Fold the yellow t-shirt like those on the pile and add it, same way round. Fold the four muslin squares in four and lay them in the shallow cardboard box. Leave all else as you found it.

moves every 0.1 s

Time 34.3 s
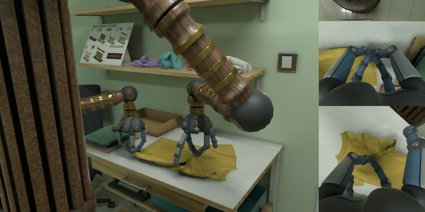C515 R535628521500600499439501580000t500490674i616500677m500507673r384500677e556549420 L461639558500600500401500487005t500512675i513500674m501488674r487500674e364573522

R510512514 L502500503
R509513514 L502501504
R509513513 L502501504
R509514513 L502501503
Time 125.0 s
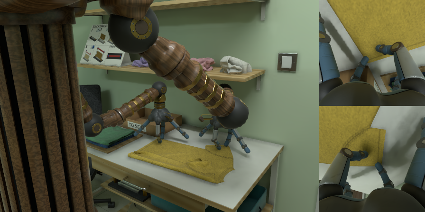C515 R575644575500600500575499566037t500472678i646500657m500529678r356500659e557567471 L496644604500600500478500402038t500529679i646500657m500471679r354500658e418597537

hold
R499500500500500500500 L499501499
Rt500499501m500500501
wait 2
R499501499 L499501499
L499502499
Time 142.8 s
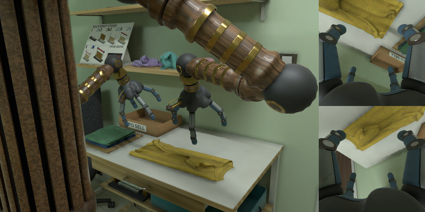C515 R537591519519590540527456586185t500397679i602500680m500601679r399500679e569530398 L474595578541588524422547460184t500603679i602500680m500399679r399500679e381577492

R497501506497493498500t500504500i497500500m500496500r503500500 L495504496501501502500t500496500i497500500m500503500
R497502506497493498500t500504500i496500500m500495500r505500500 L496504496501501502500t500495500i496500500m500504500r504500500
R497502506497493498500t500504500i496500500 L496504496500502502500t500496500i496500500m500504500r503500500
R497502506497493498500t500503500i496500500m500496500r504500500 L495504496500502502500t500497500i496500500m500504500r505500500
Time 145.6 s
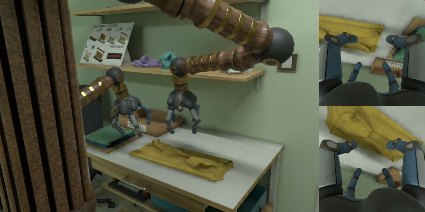C515 R523605549506598521437487577114t500432679i567500679m500565679r435500679e581512455 L465612566524594524408530474113t500567679i568500679m500435679r435500679e372575484

R489505518497488499500t500505500i495500500m500496500r504500500e496491530 L496505496499502502500t500495500i495500500r504500500
R488506518496487499500t500505500i495500500m500495500r505500500 L496505497500502502500t500495500i495500500m500505500r505500500
R487506518496487500500t500505500i495500500m500496500r505500500 L497505497500502502500t500495500i495500500m500504500r505500500
R487506519497488500500t500505500i495500500m500495500r505500500 L497505497500502502500t500495500i495500500m500505500r505500500
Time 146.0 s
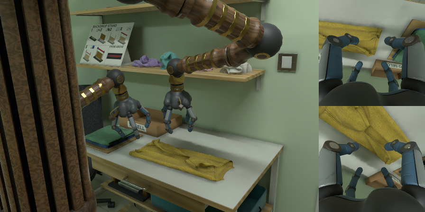C515 R518608557503599516423492564102t500438679i561500679m500560679r440500679e578508469 L464615565522595522406526477101t500561679i562500679m500440679r440500679e372575484

R487506519497488500500t500505500i495500500m500495500r504500500 L497506496500502502500t500495500i495500500m500505500r504500500
R487507519497487500500t500503499i496500499m500496499r504500499 L497506496500502502500t500498499i496500499m500504499r503500499
R486507520497487500500t500511498i485500497m500485497r515500497 L498506497500502502500t500490498i485500497m500515497r515500497
R486508520497488500500t500504500i496500500m500496500r504500500 L498507497499502502500t500496500i496500500m500504500r504500500
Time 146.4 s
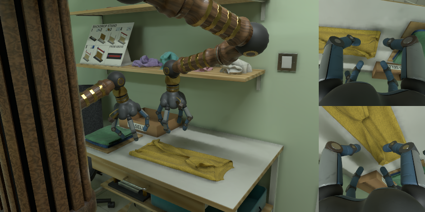C515 R512611566501599511412495548088t500445678i554500678m500553678r447500678e572508481 L463618564519596521405523480088t500555678i554500678m500447678r447500678e371575484

R486509520496488499500t500504501i497500501m500498501r502500501e483497530 L498507497499502501500t500497501i497500501m500502501r503500501
R485509519496487499500t500502500i497500500m500497500r503500500e481496531 L498507497500502501500t500499500i498500500m500502500r501500500
R485509519497487500500t500511497i484500496m500484496r516500496 L498508498500502502500t500490497i485500496m500515496r514500496
R485510519497488500500t500503500i497500500m500497500r503500500 L499508498500502502500t500497500i497500500m500503500r503500500
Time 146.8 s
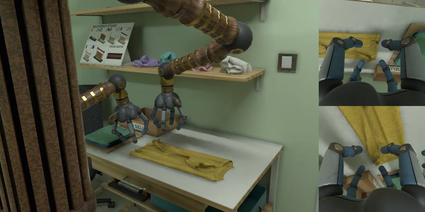C515 R505616575500600505405498530073t500452678i545500677m500545677r455500677e563507494 L463621563517596520404521483074t500549677i547500677m500455677r454500677e371575484

R485510519497488500500t500502501i500500501m500500501r500500501 L499508498500502502500t500498502i498500502m500500502r501500502
R485511519497487500500t500500501i499500501m500499501r501500501 L499509498500502502500t500500502i500500502m500499502r499500503
R486513518497488501500t500510497i486500496m500486496r514500496 L500511499499501502500t500496501m500502501r502500501
R485515518497489503500t500503501i498500501m500498501r502500501 L501512499497501503500t500496499i495500499m500505499r504500499
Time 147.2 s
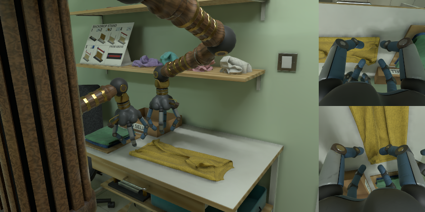C515 R499621583499600498401499511063t500457678i540500677m500539677r461500677e552509504 L462626562514597519403517485069t500545679i544500679m500457679r456500679e372575485

R485518518497489504500t500502501i500500502m500501502r499500502e471509520 L501513499497502503500t500489497i484500495m500515495r515500495
R484521518497489504500t500501502i502500503m500502503r498500503 L501515499497502503500t500496500i497500500m500503500r504500500
R485520517497490503500t500501500i498500500m500499500r501500500 L500515499497501502500t500498501i500500502m500500502r501500502
R486518515498492503500t500507498i490500497m500490497r510500497 L500513500497501502500t500499500i499500500m500501500r501500500
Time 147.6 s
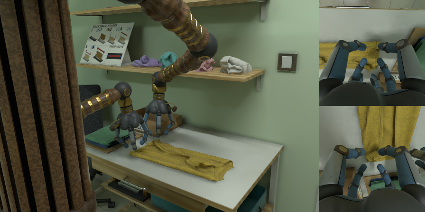C515 R491630591494599491400493494059t500460679i539500679m500539679r461500679e537514513 L463633562511599513402512487056t500539678i537500678m500463678r463500678e374576487

R490513511499494502500t500501500i499500500m500499500r501500500 L500510500498501502500t500492497i487500496m500512496r512500496
R493509506499496502500t500504499i495500498m500495498r505500498 L501507499t500500501i499500500m501500500r501500500
R496505502500498501500t500499501i503500501m500503501r497500501 Lt500498499i497500499m500503499r504500499
R499501500501499500500t500501500i498500500m500498500r502500500 L500500498500500500500t500503502i507500503m500493503r493500503
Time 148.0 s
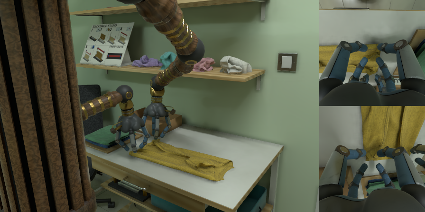C515 R488635595491599488401490488051t500463678i534500677m500534677r466500677e528518517 L463636562509599511401510488049t500536678i532500677m500467677r468500677e376576489

Rt500504498i494500498m500494498r506500498 Lr495500502
Rt500500501i502500501m500502501r498500501
hold
Rm500506502
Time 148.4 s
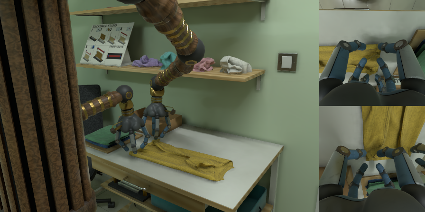C515 R488635595491599489401490487051t500463679i535500678m500534678r465500678e528518516 L463636562509599511401510488055t500538679i536500679m500463679r463500679e376576489

Rt500499500r497500501
L501500499
Ri501500500
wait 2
R501501498 L500501498
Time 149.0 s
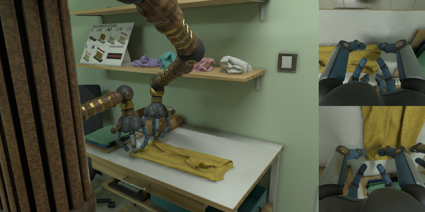C515 R488635595491599489401490487055t500463679i537500679m500537679r463500679e528518516 L463637562509599511401510488055t500538679i537500679m500463679r463500679e376576489

R501503498 L500503498
R501506499 L500506499
R501508500 L500508499
R502510499 L500508499500500500500
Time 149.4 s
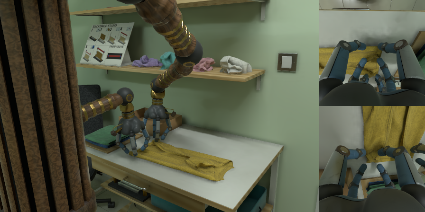C515 R489639595491599489401490487055t500463679i537500679m500537679r463500679e526519516 L463640562509599511401510488055t500538679i537500679m500463679r463500679e376576489

R501509499 L500508498
R501508500 L500507498
R501507499 L500506498
R501505499 L500504499
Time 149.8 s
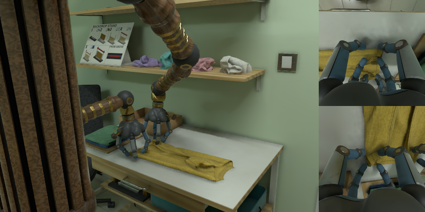C515 R489643595491599489401490487055t500463679i537500679m500537679r463500679e523521516 L463643562509599511401510488055t500538679i537500679m500463679r463500679e375576489

R501503499 L500503499
hold
hold
hold
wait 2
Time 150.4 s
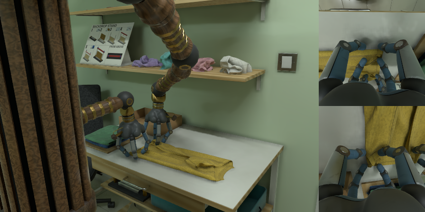C515 R489643596491599489401490487055t500463679i537500679m500537679r463500679e523522516 L463644562509599511401510488055t500538679i537500679m500463679r463500679e375576489

R499500499 L500500499
R499501498 L500501499
R500501498
L501501499
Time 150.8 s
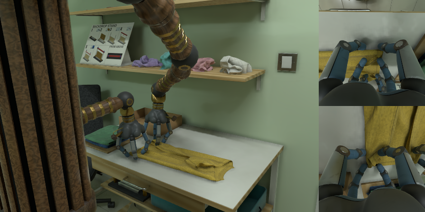C515 R489644595491599489401490487055t500463679i537500679m500537679r463500679e522522516 L463644562509599511401510487055t500537679i537500679m500463679r463500679e375576489

R500500499
R500501499
R500501498 L500501499
hold
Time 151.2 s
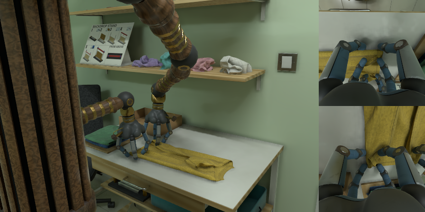C515 R489644595492599489401490487054t500463679i537500679m500537679r463500679e522523516 L463644562508599511401510488055t500537679i537500679m500463679r463500679e376576489

R500501498
Rt500502500i498500500m500498500r502500500 L501502499t500498500i498500500m500502500r502500500
Rt500503499i496500498m500495498r505500498 Lt500496499i493500498m500506498r506500498
Rt500509497i487500495m500487495r513500495 Lt500491497i487500495m500513495r513500495
R500501499t500513494i480500491m500481491r520500491 L500501499t500489496i483500493m500517493r517500493
Rt500510496i485500494m500485494r515500494 Lt500494498i491500497m500509497r509500497
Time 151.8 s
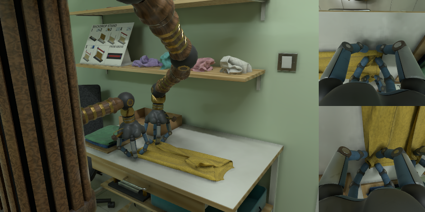C515 R489645595492599489401490487033t500472675i525500674m500525674r475500674e521523516 L463645562508599511401510488034t500528676i525500674m500474675r475500674e376576489

R500500499t500504499i494500498m500494498r506500498 L500499499t500502501i503500502m500498502r498500502
R499500498t500498502i503500503m500503503r497500503 L500500499t500504503i507500504m500494504r493500504
R499500498t500497503i506500504m500506504r494500504 L500501499i506500503m500494503
R500501498t500497502i506500504m500507504r494500504 Lt500502502i504500502m500496502r496500502
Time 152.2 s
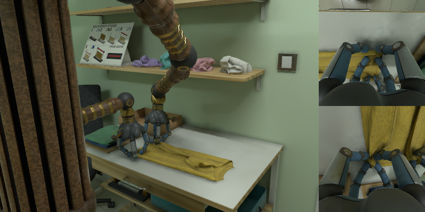C515 R489645595491599489401490487028t500474675i521500673m500522674r479500674e521523516 L463645562509599511401510488036t500528677i527500677m500473677r472500677e375576489

R500502498t500497502i506500503m500505503r495500503
R500503498i505500503m500504502r496500502 L501502500m500498501
Rt500496503i505500503m500503502r496500502 Li501500501r499500501
R500502498i505500503 Lr499500501
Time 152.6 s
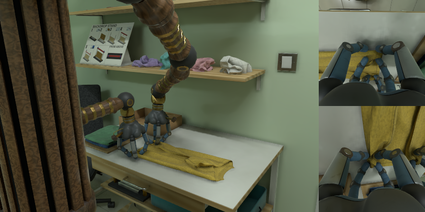C515 R489645595492599489401490487033t500475676i525500676m500528677r474500676e521523516 L463645562508599511401510487038t500528677i528500678m500471678r470500678e376576489

Rt500495503i505500503m500503501r496500502 Lt500503502i502500501m500498501r499500501
Ri506500503m500503501r496500502 Lt500501502i501500501m500500501r500500501
R500502498t500498501i501500501m500498499r501500500 L500501499t500499500i497500499m500504499r505500498
Rt500501500i497500499m500493497r505500498 Lt500496498i491500496m500510495r511500495
Lt500494497i489500495m500512495r512500494
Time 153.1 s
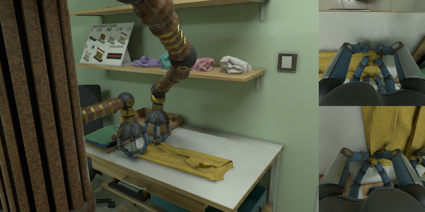C515 R489645595492599489401490487030t500475676i524501676m500525676r476500676e521523516 L463645562508599511401510487030t500525676i523500675m500476675r477500676e376576489

R500501498t500502499i495499498m500493497r506500497 Lt500494498i490500496m500510496r510500496
Rt500507497i489499495m500488495r511500495 L500500499t500491496i487500494m500513494r512500494
Rt500509496i486499493m500486493r513500493 L500500499t500492496i488500494m500511494r511500494
Ri489500495m500489495r510500495 L500501499t500495498i493500497m500506497r506500497
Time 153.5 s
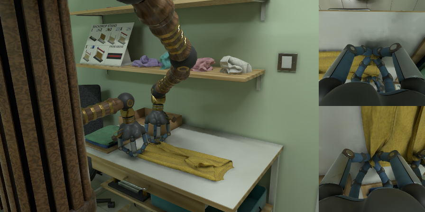C515 R489646595492599489401490487012t500482673i514500671m501514671r486499671e521523516 L464646562509599511401510488012t500517673i514501672m500486672r486501671e376576489

R500500499t500503499i495500498m500495498r505500498 Lt500500501i498499500m500502500r502499500
R500501499t500500501i500500501m499499501r501501501 Lt500502502i501499501m500499501r500499501
Rt500499502i502500502m499501502r499501502 L500501500t500503502i503499502m500497502r498499502
R499501498t500497502i504500503m499503502r497501502 Lt500504503i504499503m500496503r496499503
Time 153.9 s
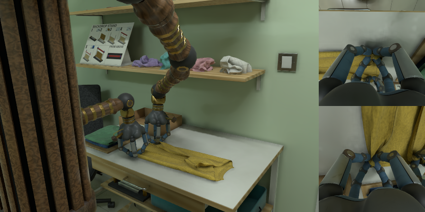C515 R489646595491599489401490487014t500482674i515500672m501516674r485499673e520523516 L463646562509599511401510488015t500518674i516500674m500484673r484500673e376576489

Rt500497503i505500504m499504503r496501503 Lt500505503i505499503m500495503r495500503
Rt500496503i506500504m500505503r495501503 Lt500505503i505500503m500495503r495500503
R500502498i504500503m500502502r498500502 L500502499t500504503i502500502m500498502r498500502
Rt500498502i502500502m500499500r501500500 Lt500502502i498500500m500502500r502500500
Rt500499501i500500501m500497499r503500499 Lt500499501i495500498m500505498r506500498
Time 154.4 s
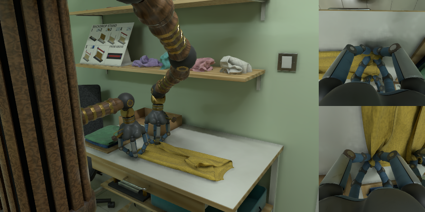C515 R489646595492599489401490487018t500482675i516500674m500519676r482500676e520523516 L464646562509599511401510487018t500519675i518500676m500481676r481500676e376576489

Rt500504499i494500498m500491496r509500496 Lt500494497i488500493m500512493r513500493
Rt500508496i487499493m500484491r515500492 L500502499t500490495i483500490m500517490r517500490
R499502498t500514492i480499487m500478485r521500486 L500501499t500487493i479499487m500521487r521500487
R499501498t500514492i480499487m499478485r521501486 Lt500487492i479499486m500521486r521500485
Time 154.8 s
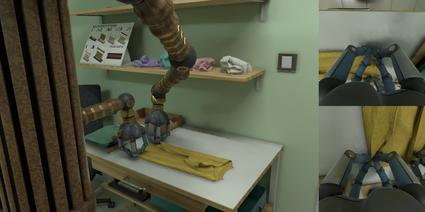C515 R489646595492599489401490487009t500485674i513501673m501514674r487499673e520523516 L464646562509599511401510488009t500514674i512502673m500486673r486500674e376576489

Rt500515491i479499486m499477484r522501485 Lt500487492i479498486m500522486r523500485
L500501499t500486492i479498486m500523485
R499501498i479499486
R499502498 L500502499r523500484
Li479497486r524500484
hold
L500501499
Lm500524484
L500502499t500486491i479497485
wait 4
L500501499
hold
hold
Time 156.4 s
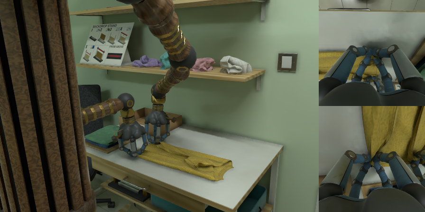C515 R489646595492599489401490487009t500485674i513501673m501514674r488499673e520524516 L464646562509599511401510487008t500514674i510503673m500486674r486500674e376576489

R500497497501500500500 L501496499
R501491496502500500500 L502490498501500501500
R503483496504500499500 L504483496502500501500
R505478494505500499500 L505478494503500501500
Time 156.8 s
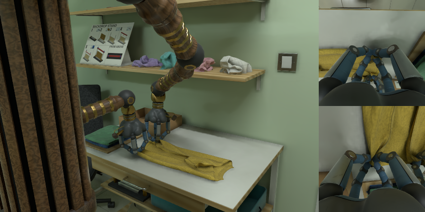C515 R490641595493600493401492487009t500485674i513501673m501514674r488499673e527522514 L465641561508599513401510487008t500514674i510503673m500486674r486500674e376576489

R507477492505500500500i479499486 L507478492503500502500
R508479491505500500500e529489488 L509480491503500502500
R510481491505500500500 L511482492503499501500
R512483489505501500500 L512483490503499502500
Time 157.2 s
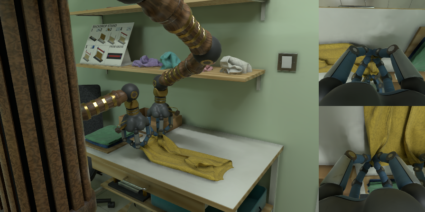C515 R494632591493600502401493487009t500485674i512501673m501514674r488499673e542517508 L469632558505598518401508487008t500514674i510503673m500486674r486500674e377576490

R514484488505501501500 L514483488503500502500
R516484487504500501500 L515484487503500502500
R516485486504500500500 L516485487503500502500
R516485487505500500500e523492481 L516486487503500501500
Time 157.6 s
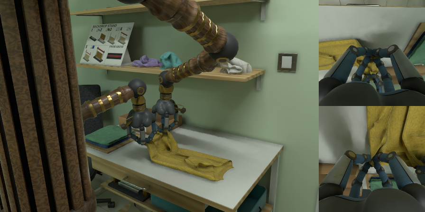C515 R501625586493599510401494487009t500485674i512501673m501514674r488499673e555514499 L476625553503597522401506487008t500514674i510503673m500486674r486500674e381577493

R516485488505500501500e523491480 L515486487504500501500
R515485488504500501500 L515485488504500501500
R515485487504500502500 L516484488503500501500
R516483488504500502500 L516483488503500501500
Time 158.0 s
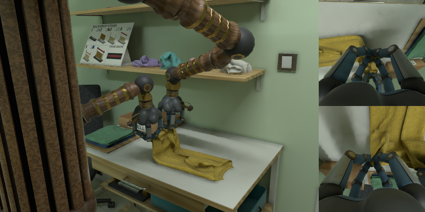C515 R509619581491598517401493486009t500485674i512501673m501514674r488499673e565511489 L483618548501596528401505487008t500514674i510503673m500486674r486500674e386577497

R515484487504500502500 L515484487503500501500
R515485487504500502500 L515485487504500501500
R516487487504500502500 L516488487504500501500
R516490487504500502500e514495477 L516491487503500501500
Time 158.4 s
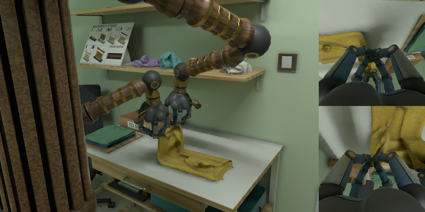C515 R516612576487596523401491486009t500485674i512501673m501514674r488499673e574509477 L491612543499594533401504487008t500514674i510503673m500486674r486500674e392577500

R516495487503500502500 L516495487503500500500
R517498486503500502500 L517498487503500500500
R517500486502500503500 L517500486503500501500
R518501486502500504500 L518501485504500501500
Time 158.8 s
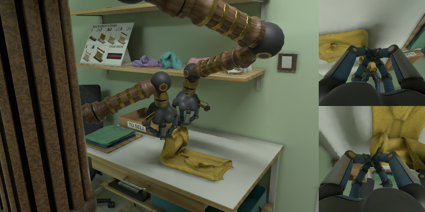C515 R524612570483595527402487485009t500485674i512501673m501514674r488499673e579508466 L499612537498592538401503487008t500514674i510503673m500486674r486500674e399577504

R518503485502499504500 L518502485504500500500
R519503485502499503500 L518503485503500500500
R518503486502500503500e506500478 L517503486503500500500
R517504486502500504500e505500479 L517504486503500500500
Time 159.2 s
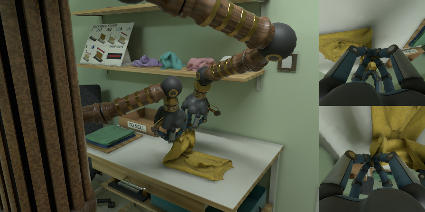C515 R533614564478593530403482484009t500485674i512501673m501514674r488499673e583509454 L507613531497590544401502487008t500514674i510503673m500486674r486500674e408575506

R517505487501500504500 L516505486503500500500
R517507487501499504500 L516506487503500500500
R516510488501499504500 L515510488503500501500
R516512488500500504500 L515512488503500501500
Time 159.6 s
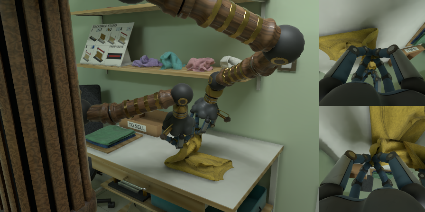C515 R541617559471591531405476483009t500485674i512501673m501514674r488499673e584510446 L515617525495587549401501487008t500514674i510503673m500486674r486500674e416573508

R515513488500500505500 L515513488503500500500
R514514489501499505500 L514514488502500500500
R514514489501499504500e496511490 L513515489502501500500
R514514489500499504500e495512492 L514514489502501500500
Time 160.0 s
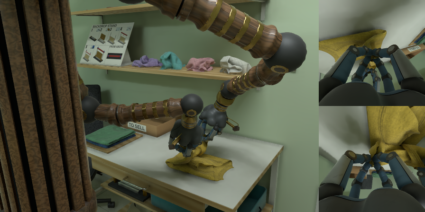C515 R548624554464588531407469481009t500485674i512501673m501514674r488499673e582515440 L522624521494585552401501487008t500514674i510503673m500486674r486500674e424571508

R515514489500500503500e494513491 L513514488503500500500
R514514489501500503500e494513493 L513514489503500500500
R511514490501500503500 L512513490502500500500
R510512492501500503500 L510511492501500500500
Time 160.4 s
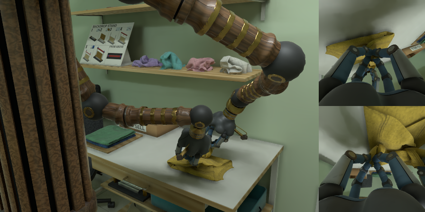C515 R554631550459586532409464481009t500485674i512501673m501514674r488499673e580520435 L529630516493582556401500487008t500514674i510503673m500486674r486500674e433567507

R506508494 L507508494501500500500
R504505496500500501500 L504505496
R502502498 L501502498
hold
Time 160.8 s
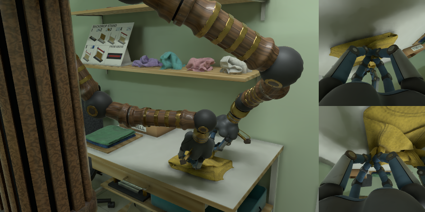C515 R556633548458585532409462481009t500485674i512501673m501514674r488499673e578523434 L531633515492582557401500487008t500514674i510503673m500486674r486500674e437566506

hold
hold
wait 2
R498499500 L498499501
R497499501
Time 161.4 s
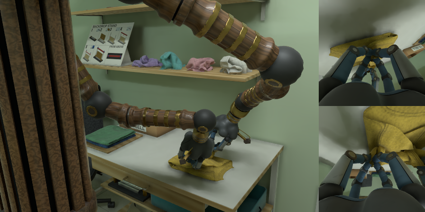C515 R556633548458585532409462481009t500485674i512501673m501514674r488499673e578523434 L530633515493582557401500487008t500514674i510503673m500486674r486500674e436566506

hold
L499499500501500500500
hold
hold
